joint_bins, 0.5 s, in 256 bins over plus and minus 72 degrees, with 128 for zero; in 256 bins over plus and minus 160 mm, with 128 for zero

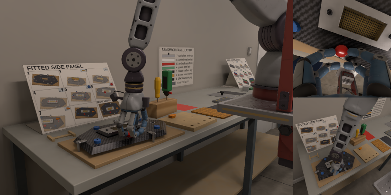R joints -46 45 120 0 14 115, 529 335 43, 2 1 -100, 35 -94 -1, 26, tips 18 -22 130, 18 20 130, -18 11 128, -18 -12 128. Torso joints 543. Camera -37 820 311, 71 -68 -18, -69 -72 0

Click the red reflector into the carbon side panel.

128 127 128 128 129 128 21 128 126 129 128 133 130 128 130 129 128 126 129 128
